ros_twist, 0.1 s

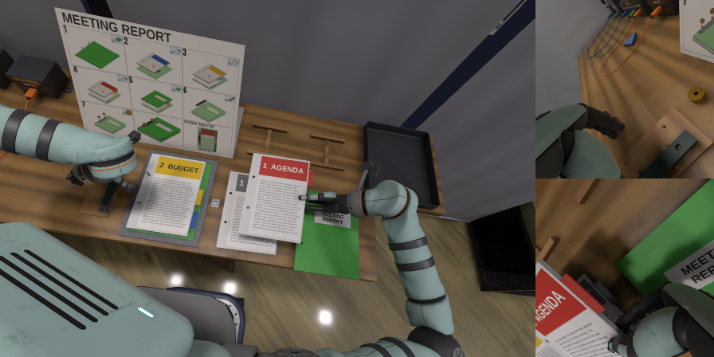R 453 -263 89, 1 100 -3, 1 -3 -100, 0, tips 12 35 104, 18 46 106, 4 48 104. L 424 219 62, 0 0 -100, 3 -100 0, 81, tips 13 10 103, 18 -89 104, 3 -90 105. Base. Camera 212 -136 679, 43 -5 -90, 12 -99 12

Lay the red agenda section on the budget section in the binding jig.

right_twist: {linear: {x: 0.001, y: 0.000, z: -0.004}, angular: {x: 0.00, y: 0.00, z: 0.00}}
right_gripper: {position: 0.000}
right_thumb: {thumb_x: 0.000, thumb_y: 0.000, thumb_z: 0.000}
right_index: {index_x: 0.000, index_y: 0.000, index_z: 0.000}
right_middle: {middle_x: 0.000, middle_y: 0.000, middle_z: 0.000}
left_twist: {linear: {x: 0.000, y: 0.000, z: 0.000}, angular: {x: 0.00, y: 0.00, z: 0.00}}
left_gripper: {position: 0.081}
left_thumb: {thumb_x: 0.000, thumb_y: 0.000, thumb_z: 0.000}
left_index: {index_x: 0.000, index_y: 0.000, index_z: 0.000}
left_middle: {middle_x: 0.000, middle_y: 0.000, middle_z: 0.000}
cmd_vel: {linear: {x: 0.000, y: 0.000}, angular: {z: 0.00}}
